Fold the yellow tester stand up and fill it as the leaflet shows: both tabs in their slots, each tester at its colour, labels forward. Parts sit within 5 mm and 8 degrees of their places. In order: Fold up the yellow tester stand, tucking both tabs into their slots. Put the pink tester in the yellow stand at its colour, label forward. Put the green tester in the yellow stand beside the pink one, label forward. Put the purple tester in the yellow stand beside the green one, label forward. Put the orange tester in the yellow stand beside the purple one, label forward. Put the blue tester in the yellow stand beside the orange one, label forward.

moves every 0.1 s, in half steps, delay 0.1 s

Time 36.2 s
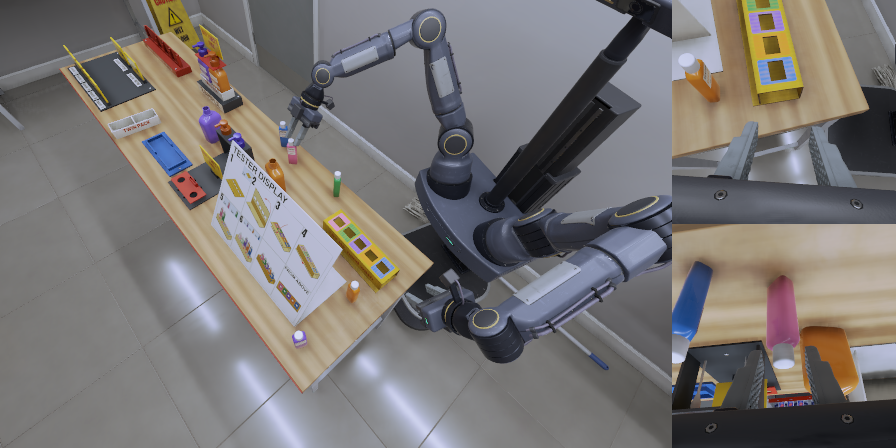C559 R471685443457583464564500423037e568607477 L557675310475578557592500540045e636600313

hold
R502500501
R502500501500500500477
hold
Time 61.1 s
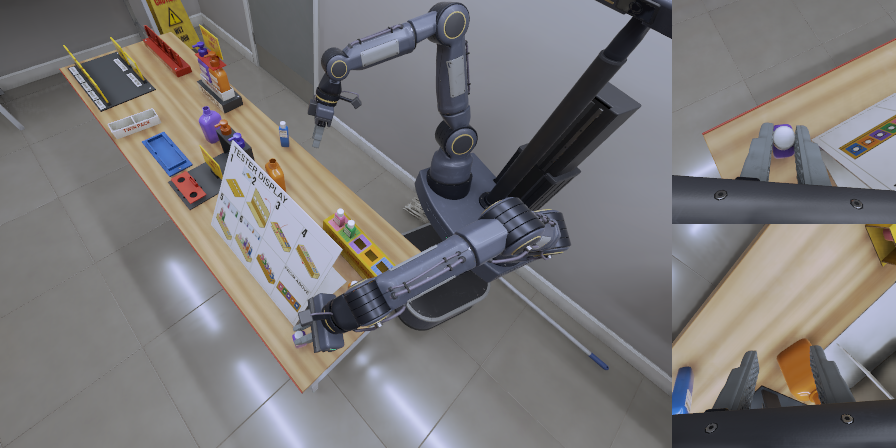C559 R490672435476592470512472405046e579599470 L485685287441580490484500599018e590622326

R467504590503456525500e490514529
R464504593505456526500
R463506595505456526500
R464506593506456528500
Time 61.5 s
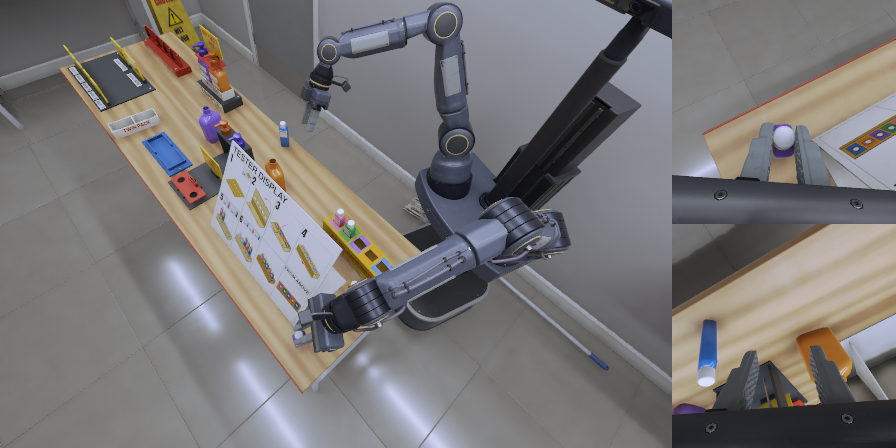C559 R482673454470588464545479413046e576602475 L485685287441580490484500599018e590621326

R462508599507454531500
R461510594507456531500
R464516582508460529500
R474516558506472522500
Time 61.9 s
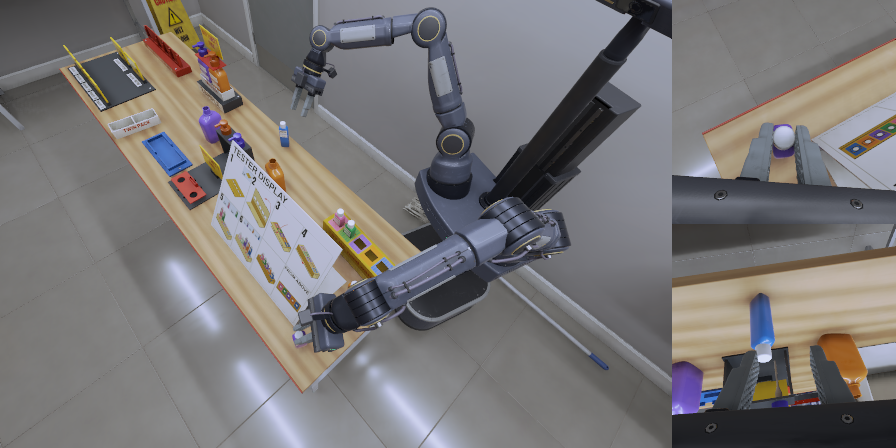C559 R475675471465583458570493429046e572607481 L485685287441580490484500599018e590621326

R488506525
hold
hold
R503498499
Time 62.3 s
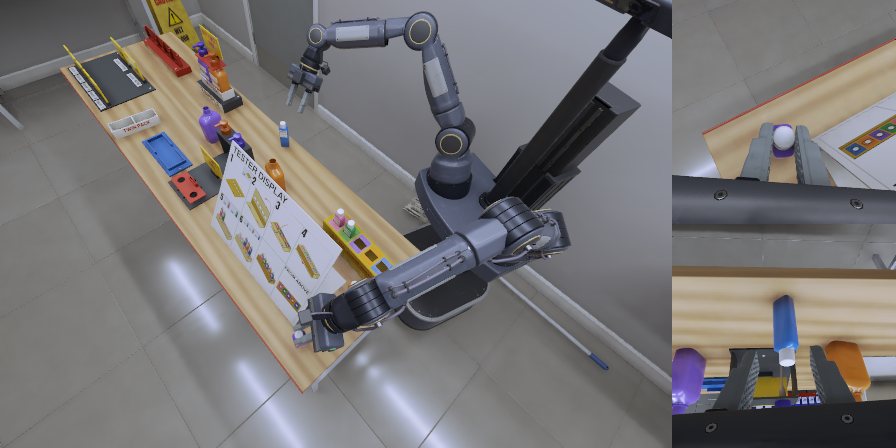C559 R472677477463582456576499435046e569611485 L485685287441580490484500599018e590621326

hold
L503496499
L503474499500502500500
L505448498500506500500
L512418498500516500500
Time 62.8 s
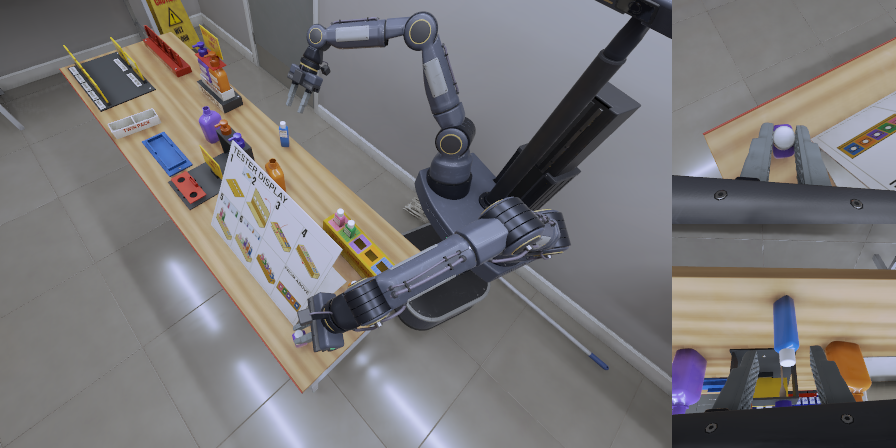C559 R472677477463582456576499435046e569612485 L485682287441580491485500599018e590621326

L522402498502526501500
L540400503502532501500
L556406512499534502500
L574420530500536500500
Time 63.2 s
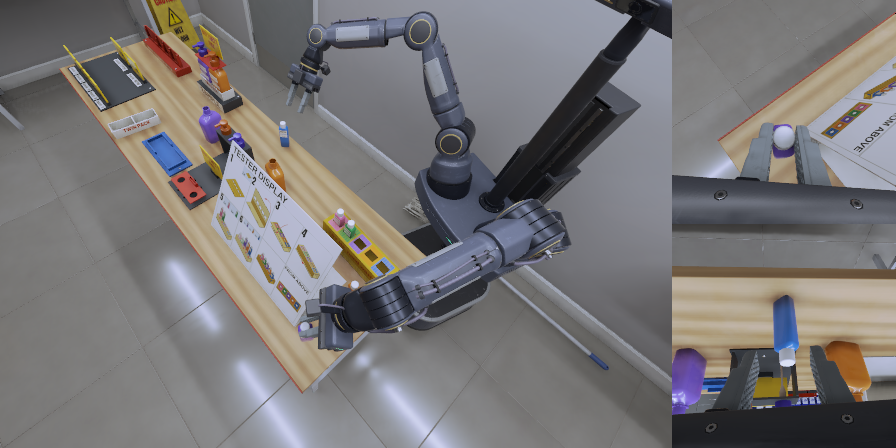C559 R472677477463582456576499435046e569611485 L493661288440580504507500600018e598615321

L585434550500538500500
L589452573500538500500
L590470591500540500500
L587484603501542498500
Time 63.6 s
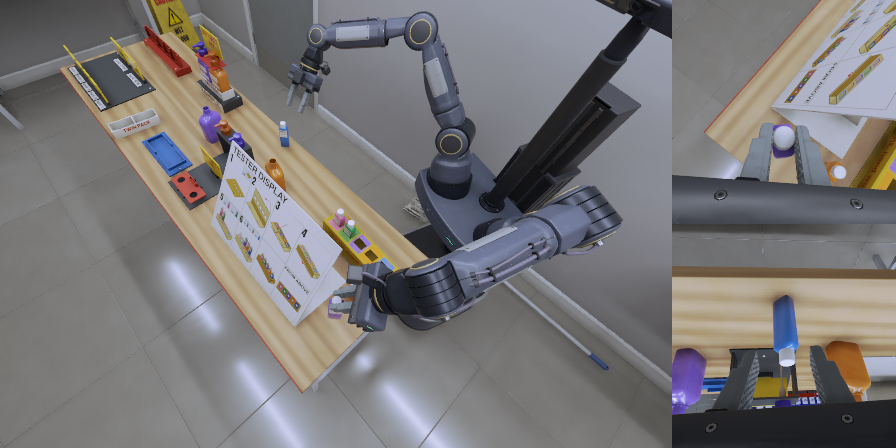C559 R472677477463582456576499435046e569611485 L508651300443580518530501595018e611606322

L580496611501542498500
L568506614501540498500
L561512620501540498500
L548518615500538500500
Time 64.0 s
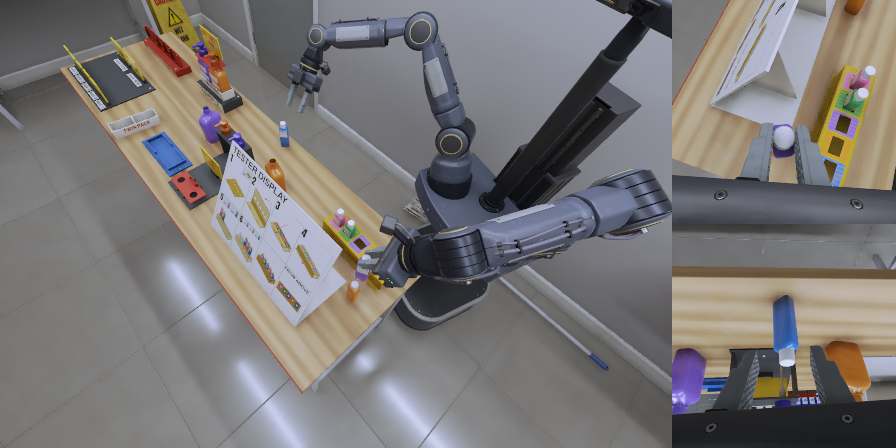C559 R472677477463582456576499435046e568612485 L525651326452580535559500580018e629597325

L537524615502538501500
L517534606503536499500
R503498499 L502544596501534498500
R503498499500498500500 L490556572500530500500
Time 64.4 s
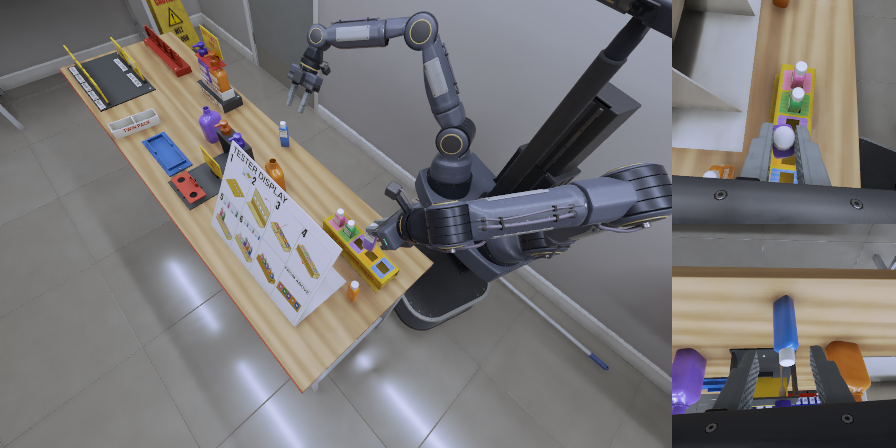C559 R472677477463582456576499435046e568612485 L529656346462580546576500564018e629596326

L488560545500526500500
L493554517502516501500
L500542506502510501500
L502522501
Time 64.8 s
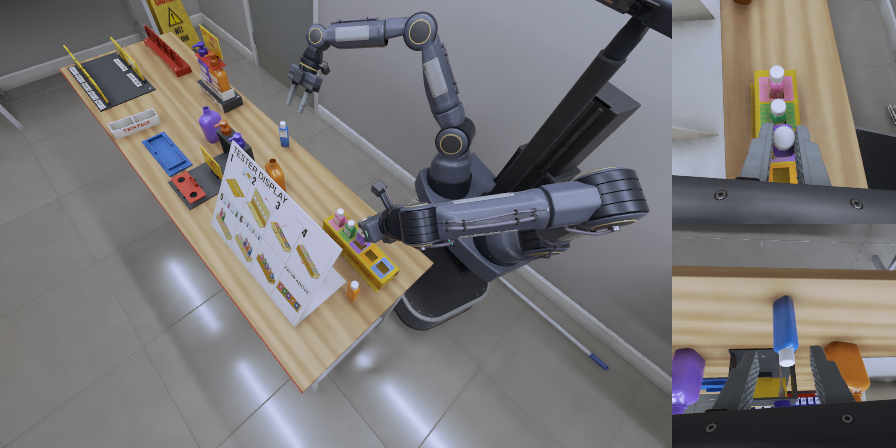C559 R472677477463582456576499435046e568612485 L526669355470580552586500551018e619600326

hold
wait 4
L503498497
hold
hold
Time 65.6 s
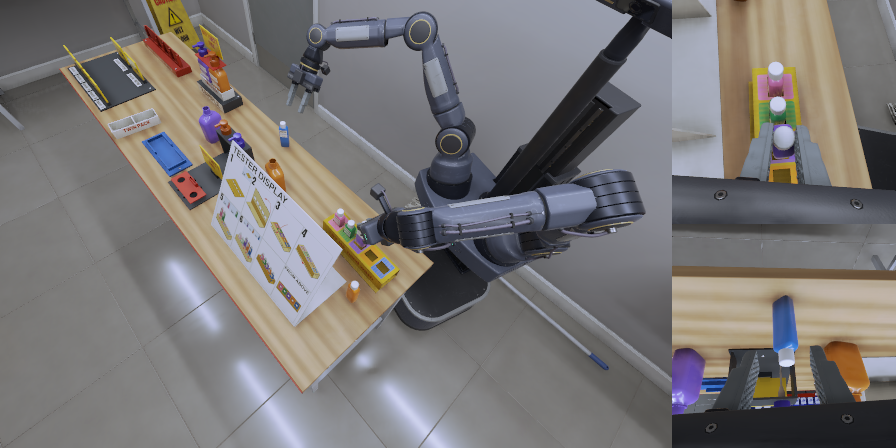C559 R472677477463582456576499435046e568612485 L526670355470580552586500550018e619600326

hold
L503500499499502502500
L502504501
L502510501
L503516499
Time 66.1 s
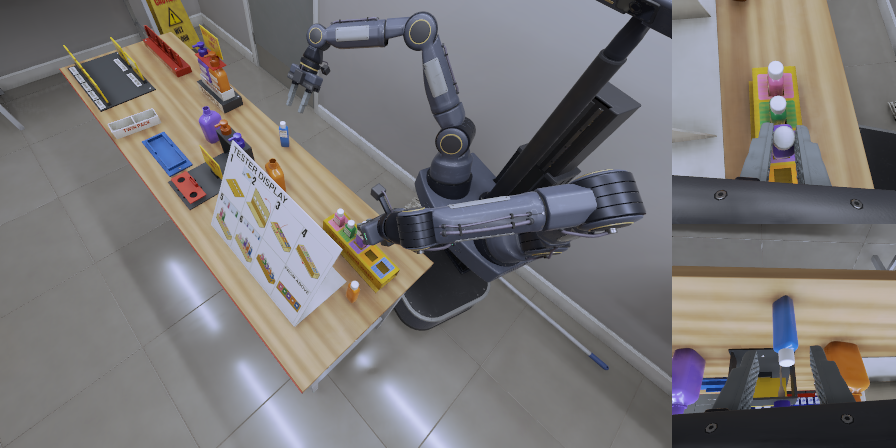C559 R472677477463582456576499435046e568612485 L526671355470580552587500550018e619600326

L503524499
L504528500
L504534500
L503538499
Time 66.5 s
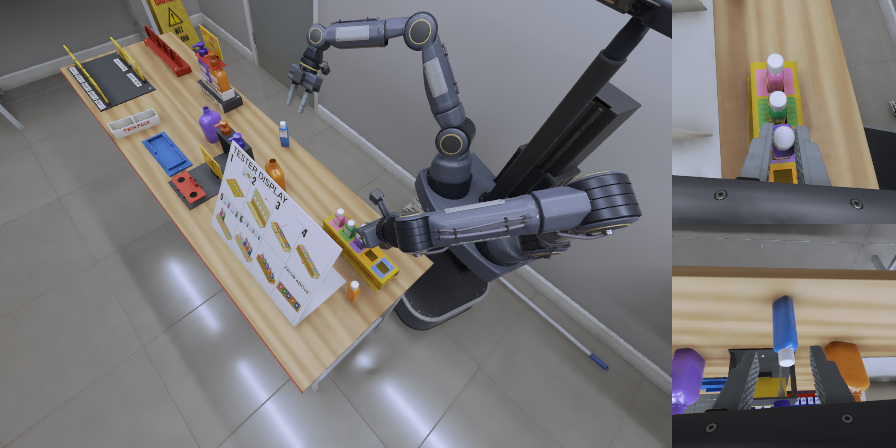C559 R472677477463582456576499435046e568612485 L526676355470580552587500550018e617601325

L503536499
L503528499
L503516499
L503508499
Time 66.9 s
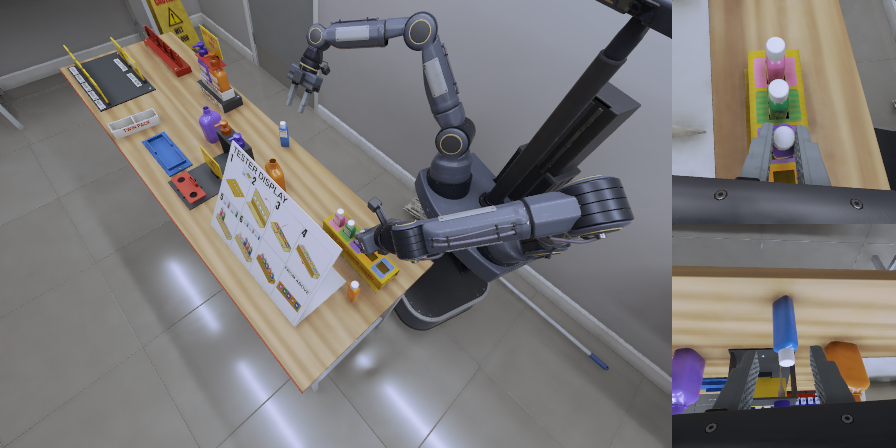C559 R472677477463582456576499435046e568612485 L526683355470580552587500550018e615602324

hold
hold
hold
L503498499500500500513
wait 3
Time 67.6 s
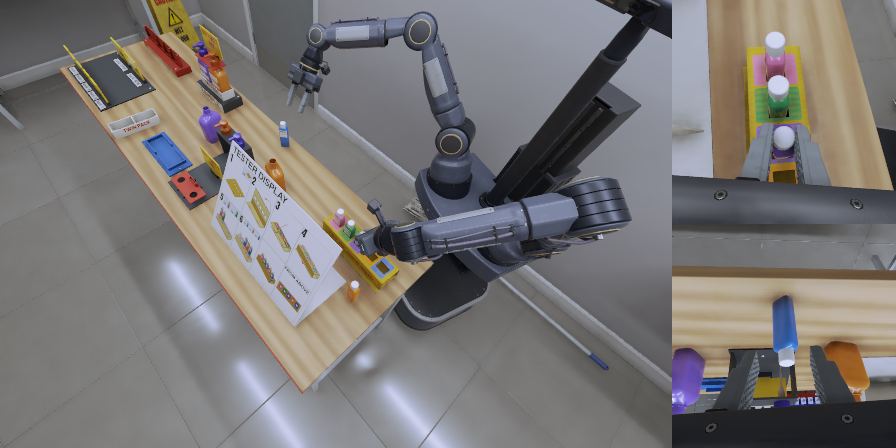C559 R472677477463582456576499435046e568612485 L526684355470580552587500550018e615603324

hold
hold
L503494497498506506514
L505484493492520514500
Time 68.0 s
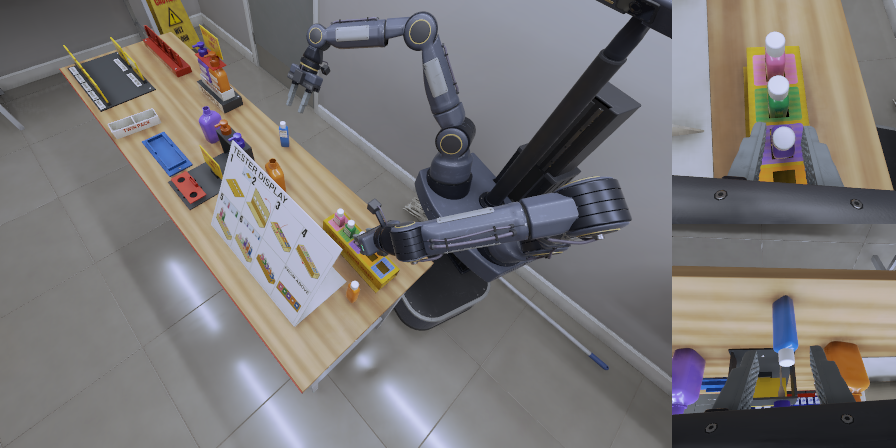C559 R472677477463582456576499435046e568612485 L526684355470580552587501549038e615602324

L506474490487534521500
L506468485485544526500
L508468481483550530500
L507470477481552531500
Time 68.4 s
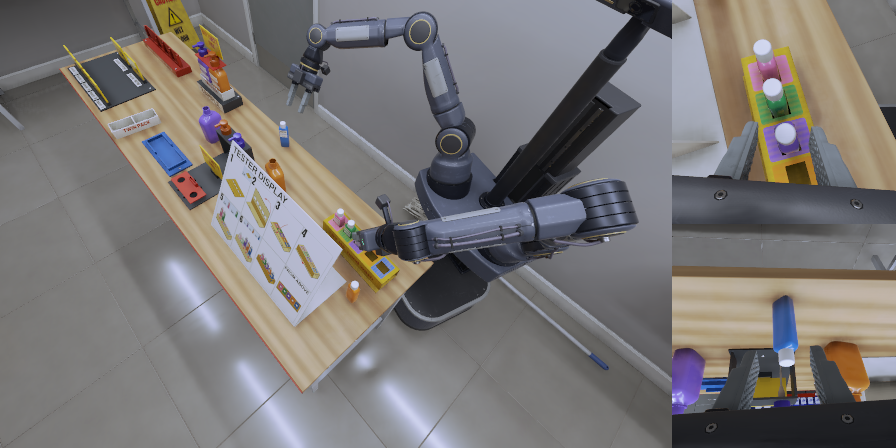C559 R472677477463582456576499435046e568612485 L527680353470580552594516529045e617602323

L506470474481552531500
L505472472483552530500
L505476467483552530500
L504482465483552530500
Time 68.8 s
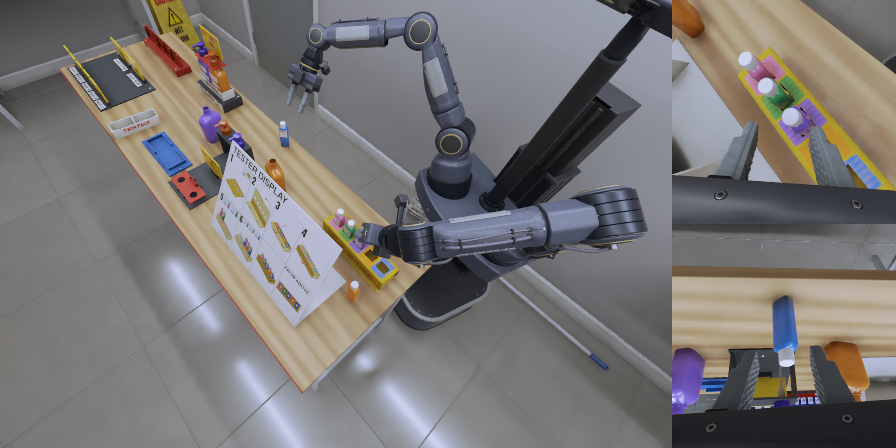C559 R472677477463582456576499435046e568612485 L528674348472581552592538490045e619603319

L503486462483554532500
L501488461483554532500
L501492461485554531500
L501494461484554533500
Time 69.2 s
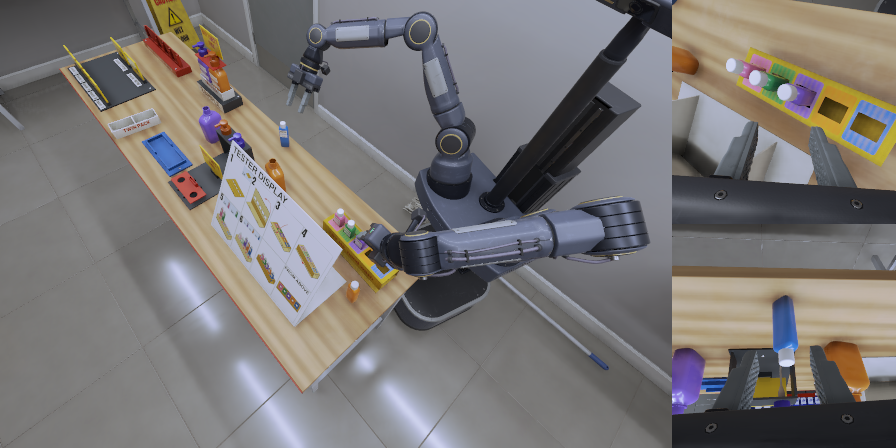C559 R472677477463582456576499435046e568612485 L528671340474581552566554448045e619605314

L501498461485552531500
L500498463485552531500
L499502461483554532500
L499502461484554533500
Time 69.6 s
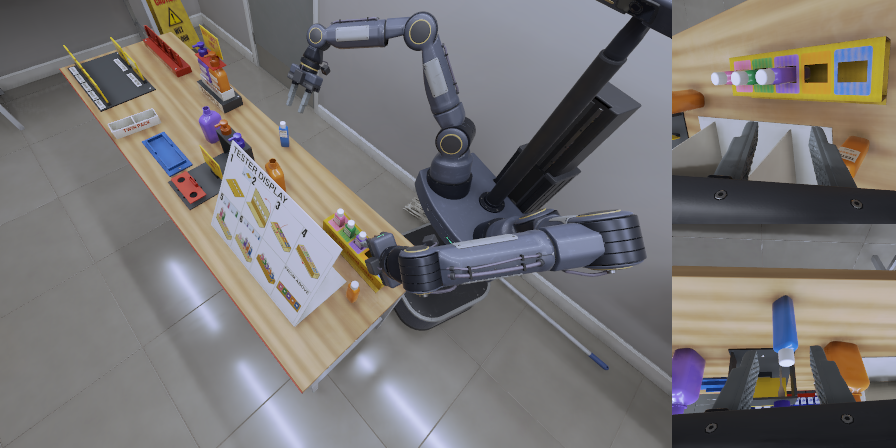C559 R472677477463582456576499435046e568612485 L528670333476582553534558426045e619608311

L499502461485554531500e491526470
L499504461485554531500
L499506461485554531500
L498504462487554531500
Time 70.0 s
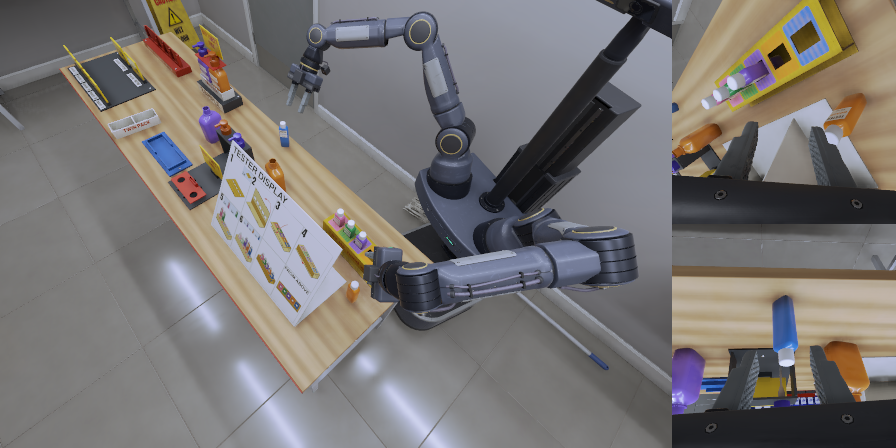C559 R472677477463582456576499435046e568612485 L527671324478582552489551415045e617612305

L498506462487554531500
L499506461486554533500
L498506462487552531500
L498506462487554531500
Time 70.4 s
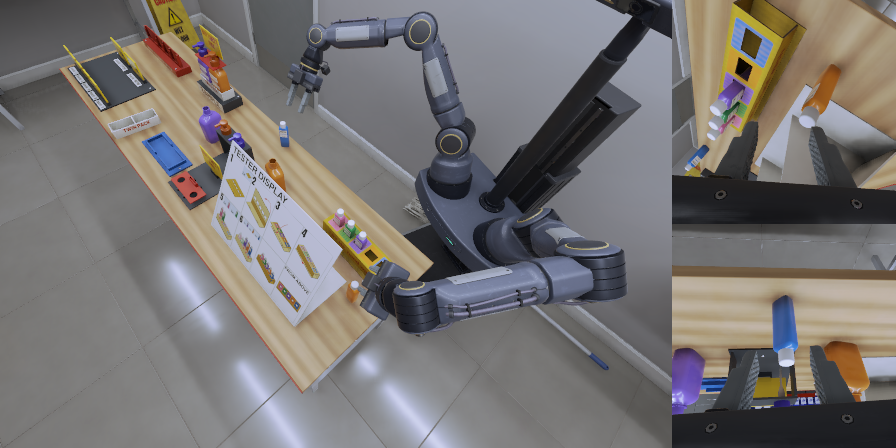C559 R472677477463582456576499435046e568612485 L526673315480583552442533425045e615619300

L498510462487554531500
L498510462487552531500
L498512469489548528500
L498516480490542524500
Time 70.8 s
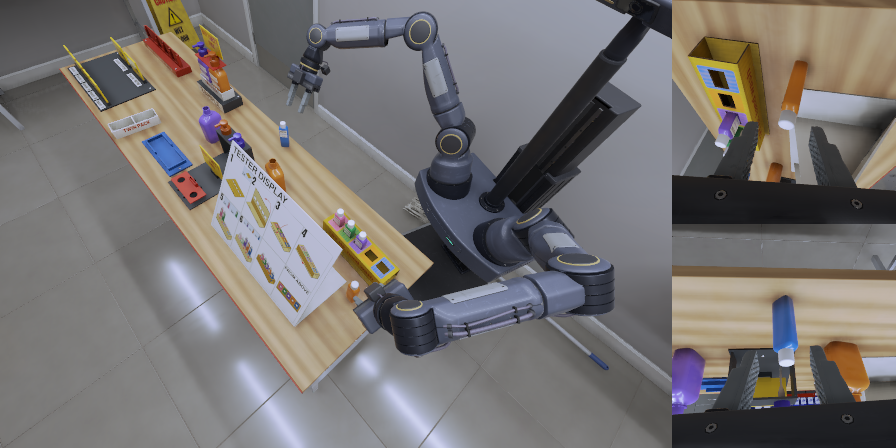C559 R472677477463582456576499435046e568612485 L525674309481583552416514448045e613623297

L500514489492530519500
L502506496496514509500
L503500499499504502500
hold
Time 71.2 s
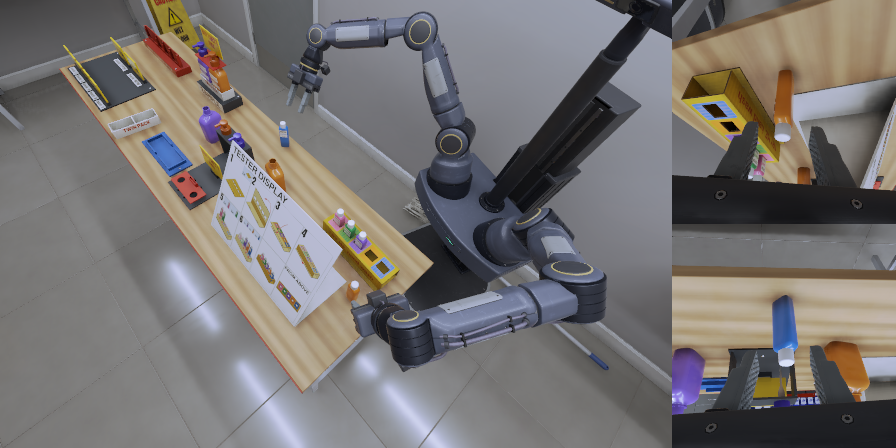C559 R472677477463582456576499435046e568612485 L525677306482584552406500467045e611626295

hold
L495512522
L486524544499498502491
L482532555
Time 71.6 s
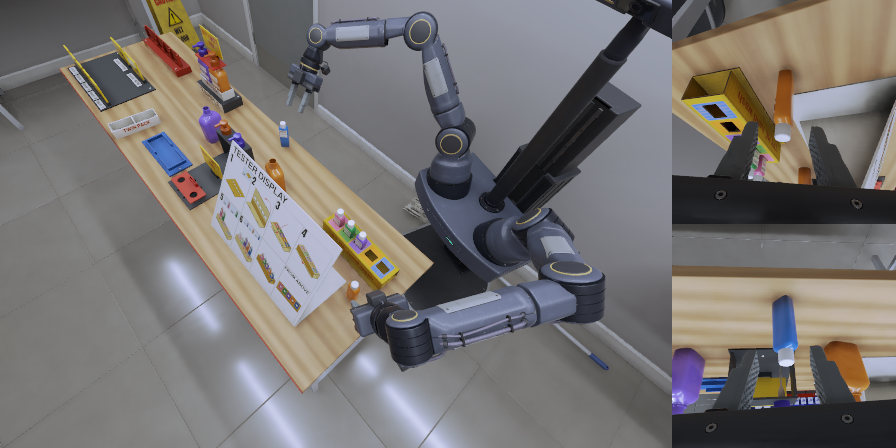C559 R472677477463582456576499435046e568612485 L524678307482584552406501467045e611626295

L482530553
L489524543
L493514527
L497506512
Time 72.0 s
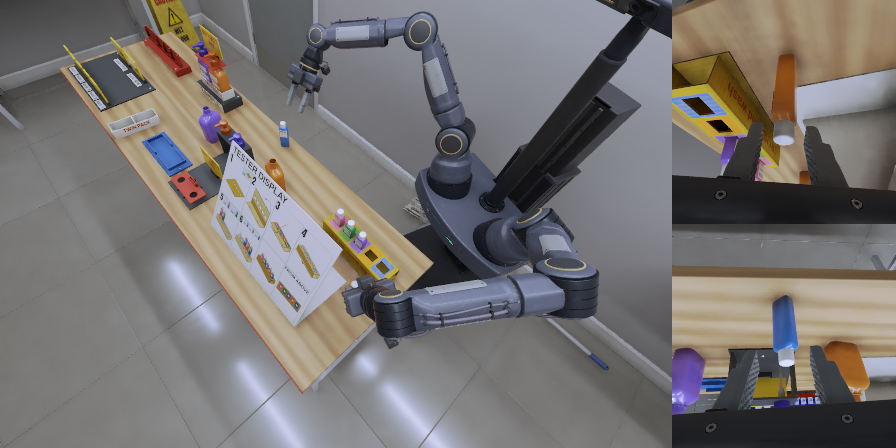C559 R472677477463582456576499435046e568612485 L520685318482584552406500467036e608626297

hold
L503498499
L503498499500500500477
hold
hold
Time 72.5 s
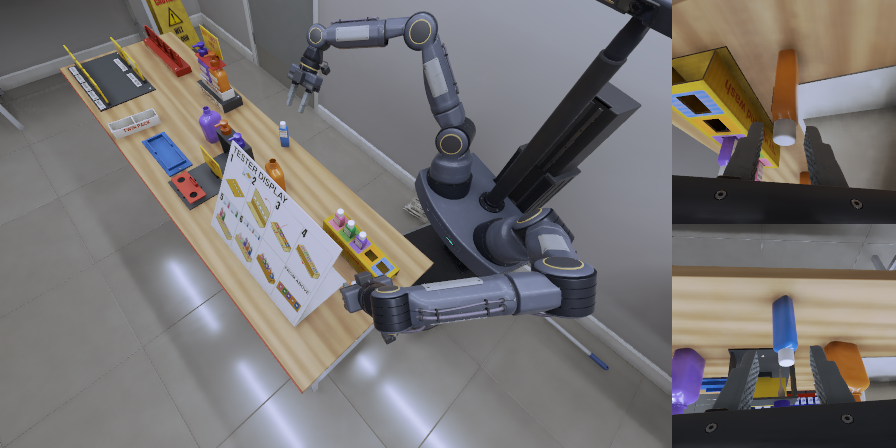C559 R472677477463582456576499435046e568612485 L520685319482584552406500467036e608626297

hold
hold
hold
hold
L503498499500500500494
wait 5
L503478499502496501500
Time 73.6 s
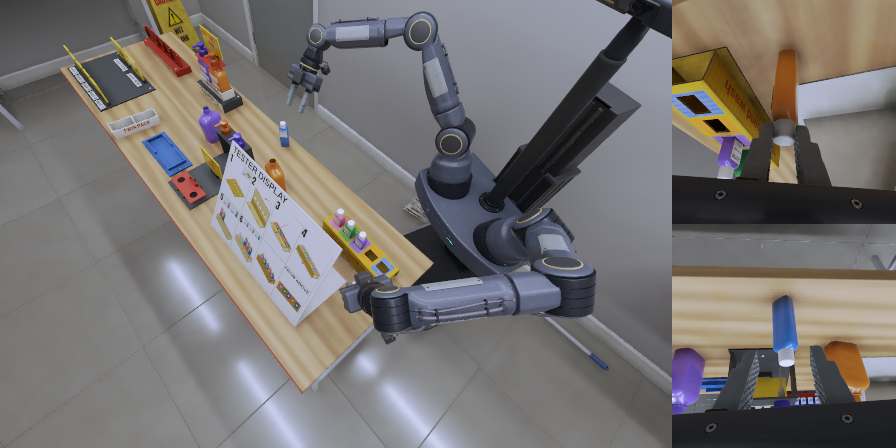C559 R472677477463582456576499435046e568612485 L520685319482584552406500467018e608626297

L504460500502488501500
L505456498499472502500
L505464498500456500500
L509466495500444500500
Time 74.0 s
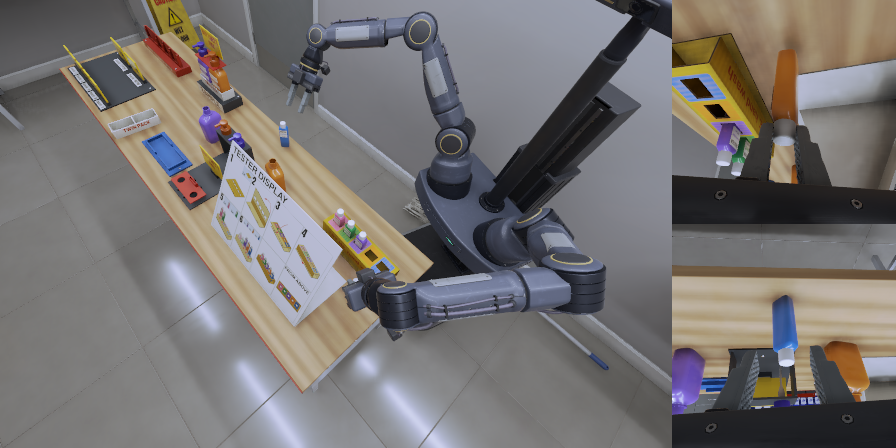C559 R472677477463582456576499435046e568612485 L520679319476583550409500458018e611622298

L514466493500438500500
L518466492500434500500
L523468492500434500500
L525472493500436500500
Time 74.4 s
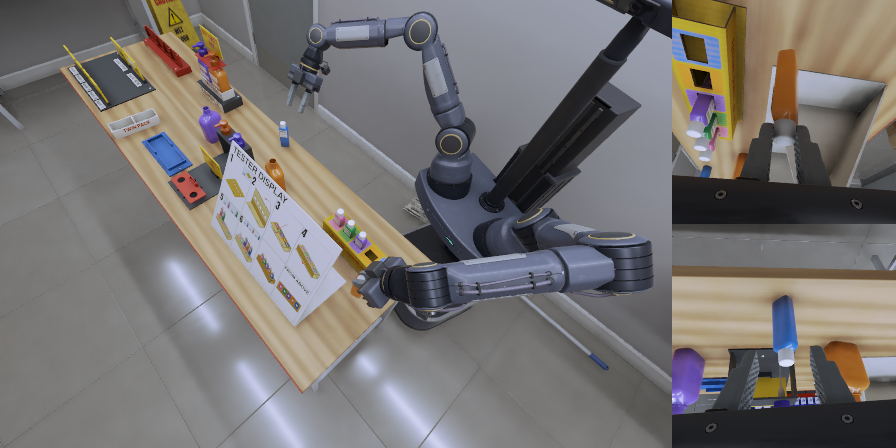C559 R472677477463582456576499435046e568612485 L523672318456583533441500420018e627607306

L528474494500434500500
L529476499500436500500
L529480503500438500500
L525484508500444500500
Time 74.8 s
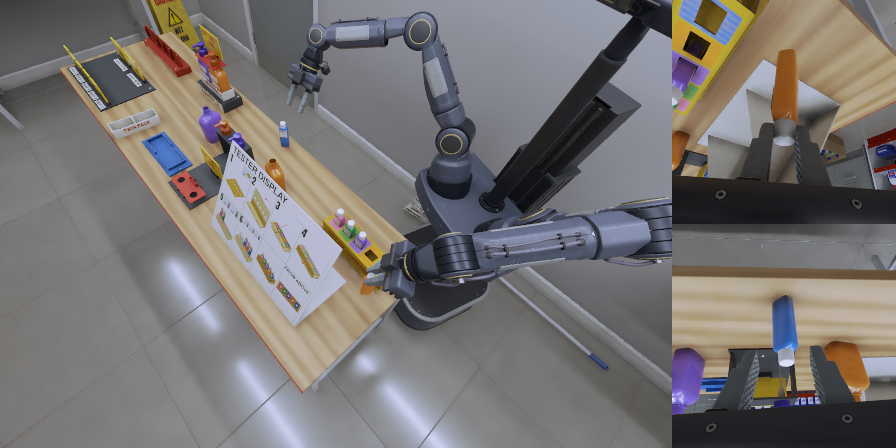C559 R472677477463582456576499435046e568612485 L528667317446583509482500402018e637598317

L522486515500446500500
L516488519500450500500
L513490521500450500500
L510490523502446501500
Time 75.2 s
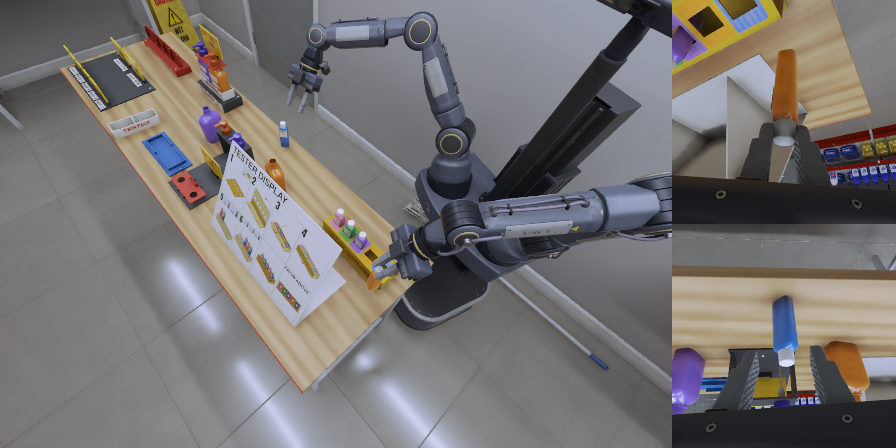C559 R472677477463582456576499435046e568612485 L531665321446583488520499402018e639595324

L509492525502444501500
L508492529500440500500
L506492533500436500500
L504490532500434500500
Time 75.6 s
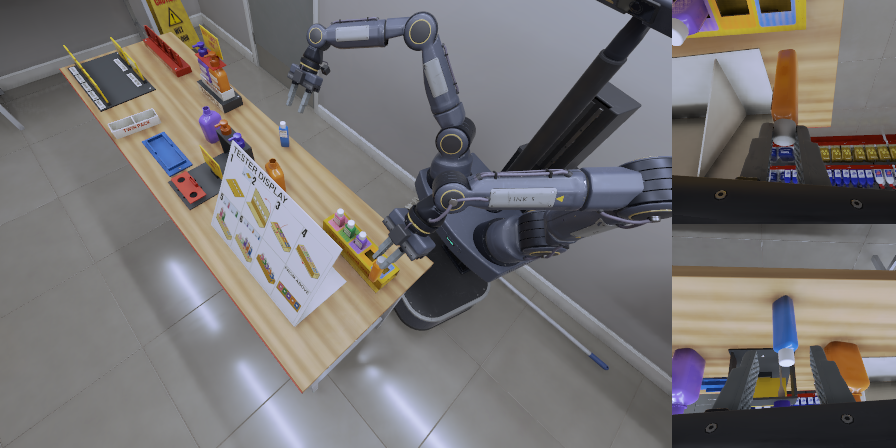C559 R472677477463582456576499435046e568612485 L533663326455583468558499418018e632594331

L503492534502432501500
L503496534502432501500
L503498534500434500500
L505500535500434500500
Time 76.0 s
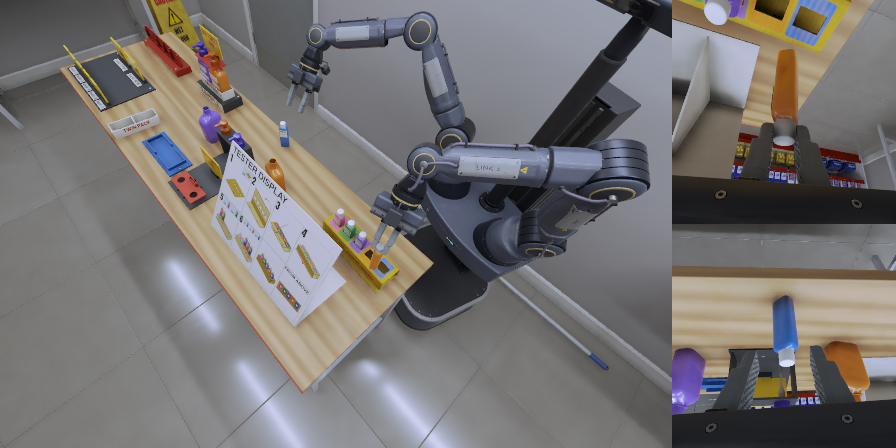C559 R472677477463582456576499435046e568612485 L533662333473584453586500449018e623595339

L507502535499434502500
L509508532499434502500e437530543
L510512528500436500500
L511520522500438500500
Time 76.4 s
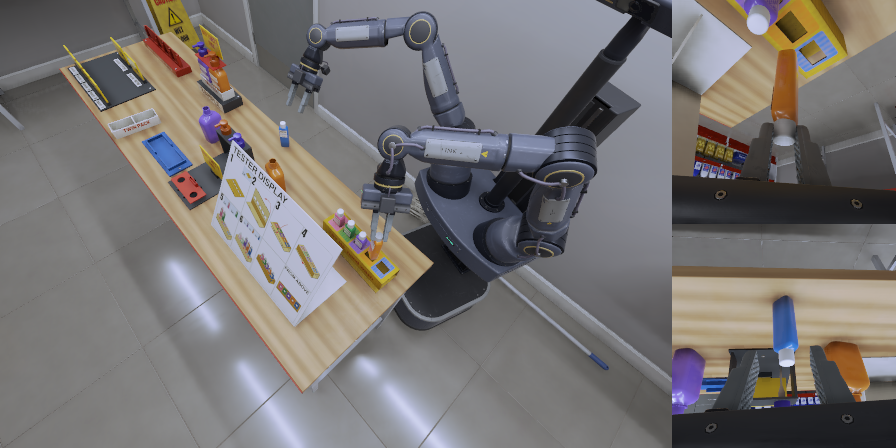C559 R472677477463582456576499435046e568612485 L534663340498583445600500496018e609600350

L511526515500442500500
L508530507500454500500
L504528502500466500500
L503516499500482500500
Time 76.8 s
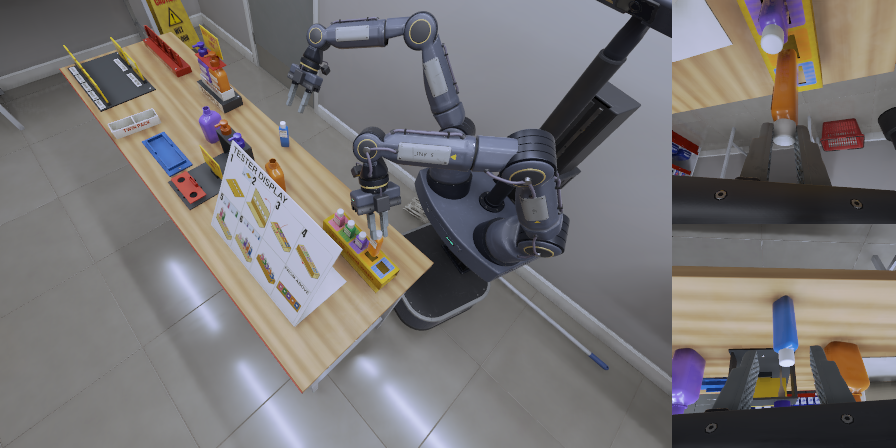C559 R472677477463582456576499435046e568611485 L535668344520583449593499536018e599607355

hold
hold
hold
L503502497501502503500
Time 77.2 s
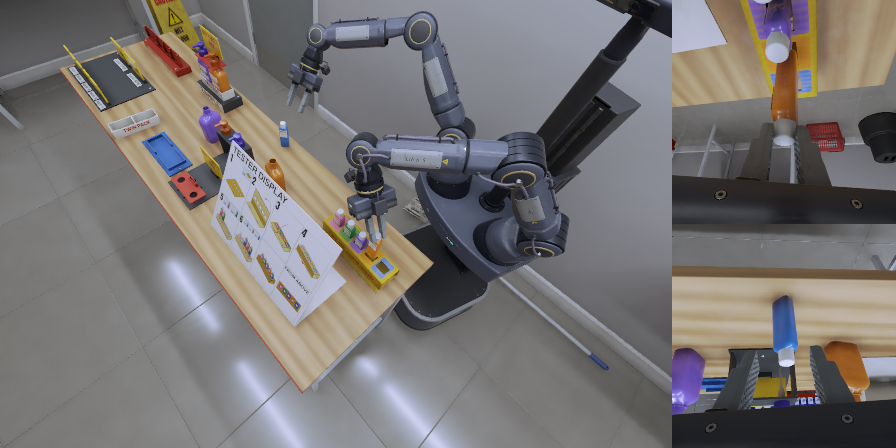C559 R472677477463582456576499435046e568611485 L535670344525583450590499543018e596609356

L503508497502502505500
L503512497
L503516499
L503522499
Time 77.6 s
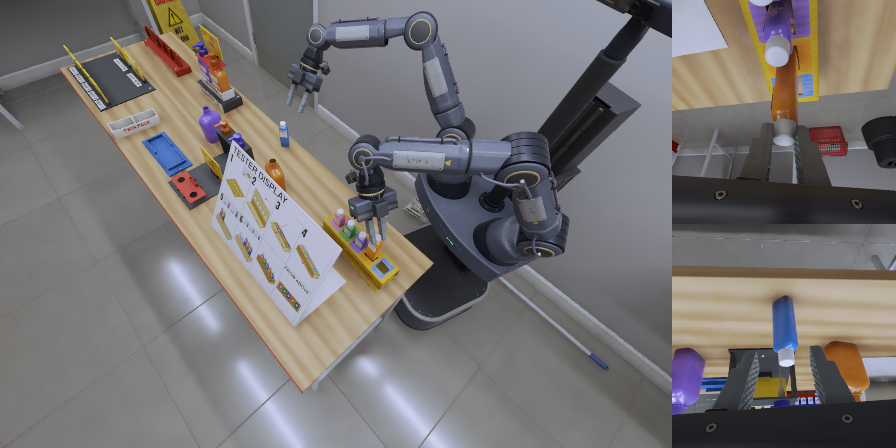C559 R472677477463582456576499435046e568612485 L535672344522584451590501543018e597608355

L503530499
L503536499
L503538499
L503534499
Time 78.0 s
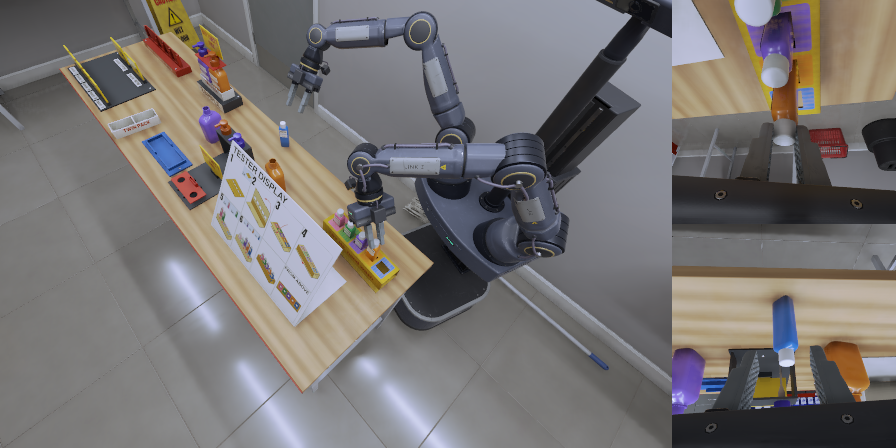C559 R472677477463582456576499435046e568612485 L535680343522584451590501543018e596609355

L503528499
L503516499
L503508499
hold
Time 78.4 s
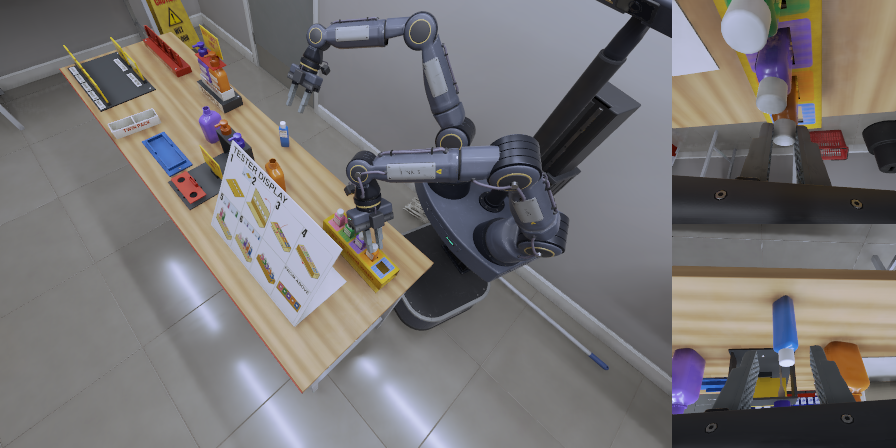C559 R472677477463582456576499435046e568612485 L535685343522584451590501543018e595610356

hold
L503500499500500500513
hold
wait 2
R500500496 L505496498500500500514
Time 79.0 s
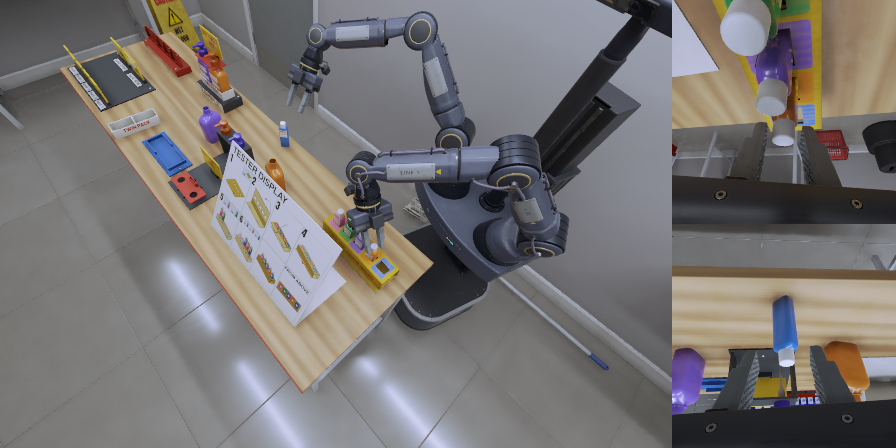C559 R472677477463582456576499435046e568612485 L535685343522584451590501543031e595610356

R487510479502502501500 L513478488502510501500
R471520460501502503491 L523460475504520502500
R461528447 L540454456506528502500
R460528449 L551460443506532500500
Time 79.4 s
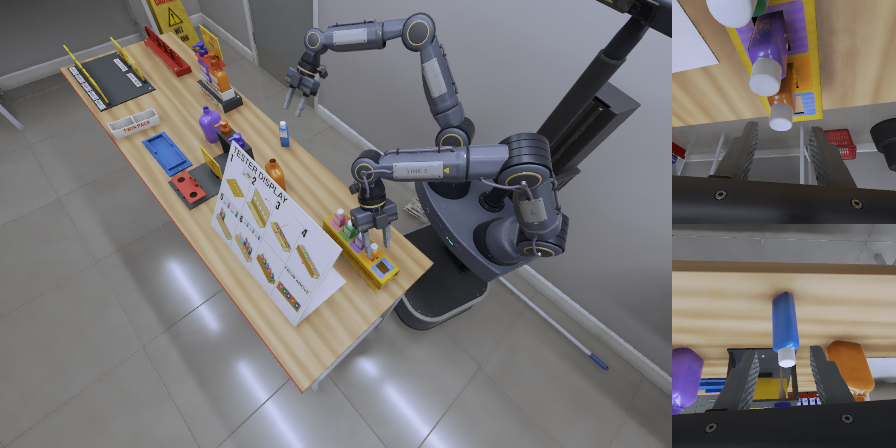C559 R468680471462582456576500435045e564614484 L538680340517585450594501534045e603603351

R470522462 L560464432506536500500
R484512476500500500477 L565468427504536502500
R494504489 L569472422502538501500
L567474421502538501500
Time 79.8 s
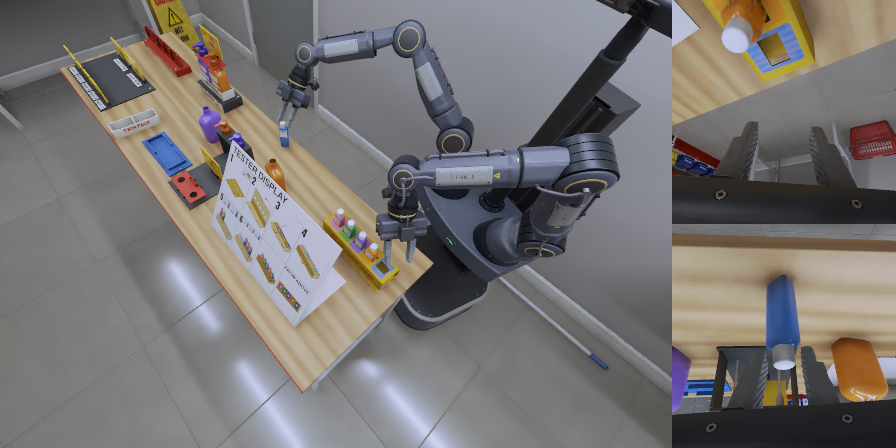C559 R462685465463582456576500435023e560616483 L549673328505587451599501512045e618596342

L568474418499540502500
L567474421499538502500
R503500499502500501494 L569476420497538501500
L567478421497538501500
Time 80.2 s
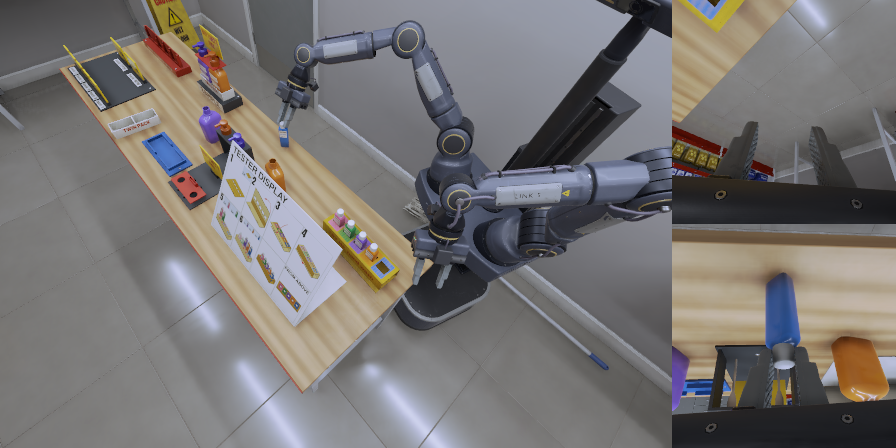C559 R462685464463582456576500435019e559617482 L563668311490587452599502483045e643592331

L567478421495538502500
L566480423493538501500
L563482424493536501500
L560486427493534501500
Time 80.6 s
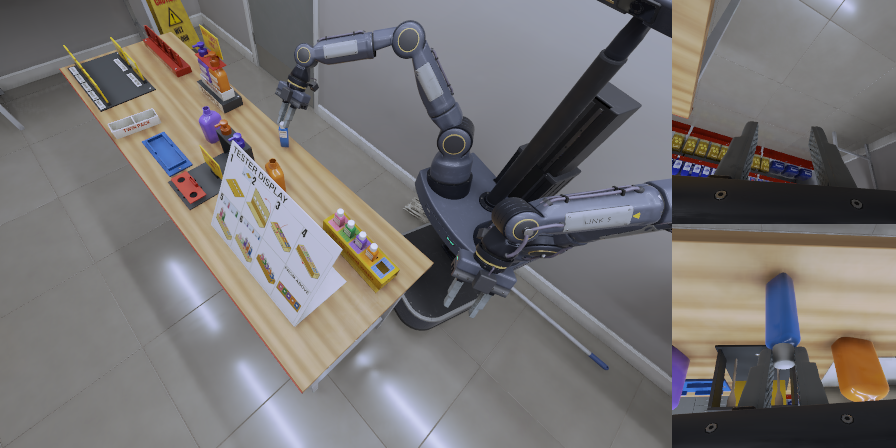C559 R462685464462582457576501435018e559617482 L578664293474585454589502454045e672596326

L551496434493530501500
L537504446493526501500
L522506468495516502500
L509500489497506501500
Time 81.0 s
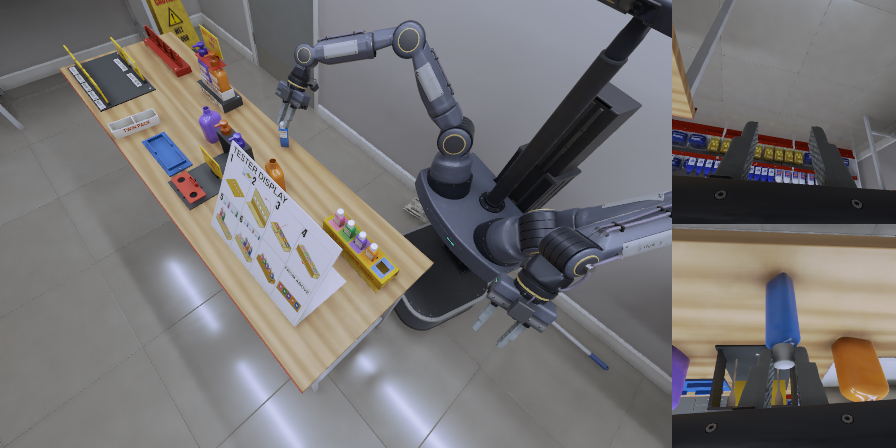C559 R462685464462582457576501435018e559617482 L587663282464583456578501438045e682599327

L503498499
hold
hold
hold
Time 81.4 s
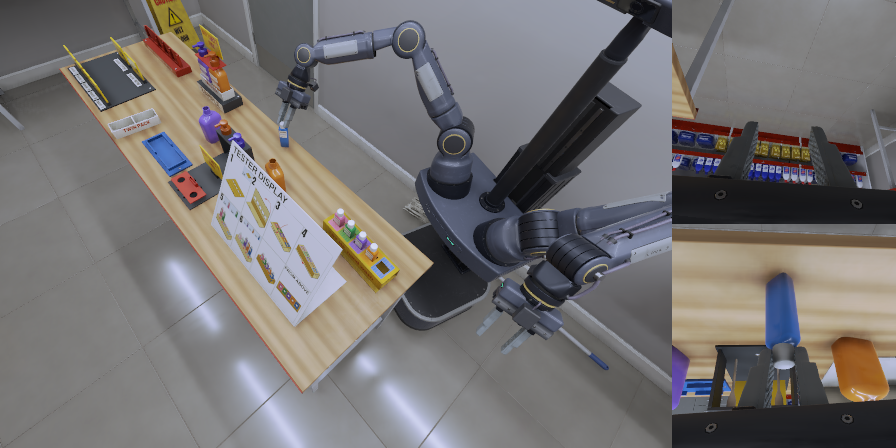C559 R462685464462582457576501435018e559617482 L588663280463582456576500436045e683600327

L501500503
hold
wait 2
R504474495500502500500
R510446487500504500500
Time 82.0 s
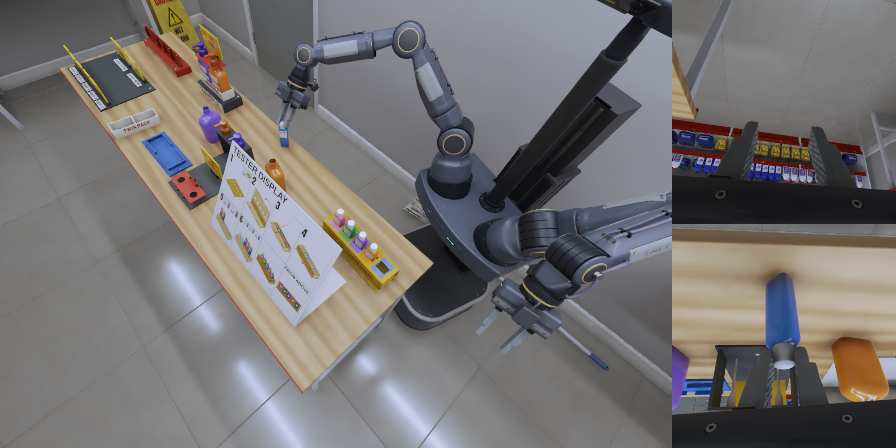C559 R462685464462582457576500435018e559617482 L588663280463582456577500436045e683600327

R524426462499508502500
R540428439500512500500
R550436419500516500500
R555442408500518500500
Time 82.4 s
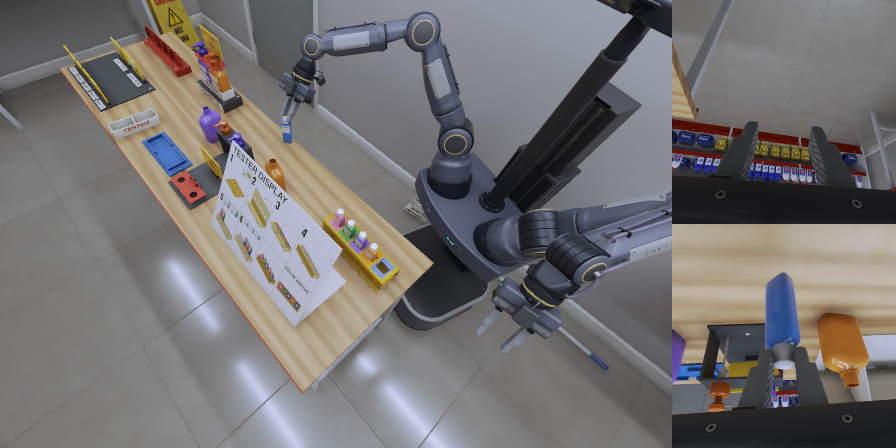C559 R469670452459582460570501428018e570606476 L588663280463582456577500436045e683600327

R559452403500516500500
R563456398498516499500
R567458394498518499500
R569460390500520500500
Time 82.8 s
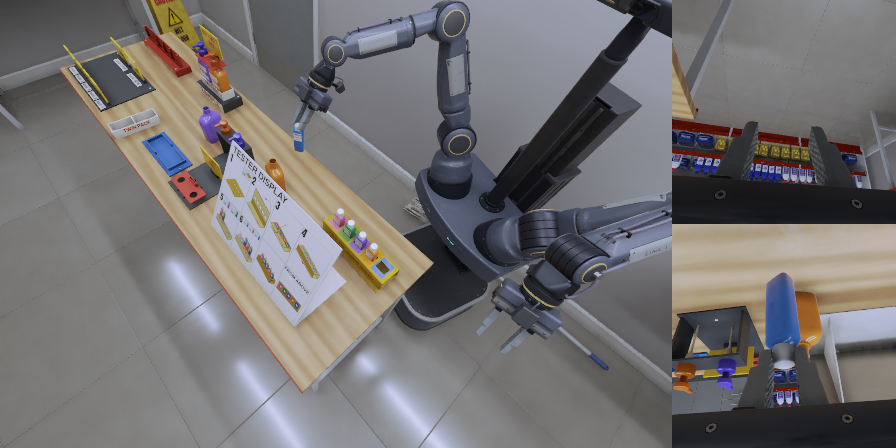C559 R480662434455582465562500421018e580599472 L588663280463582456577500436045e683600327

R569462390500520500500
R570464386498518499500
R570466388498518499500
R570468386498520499500
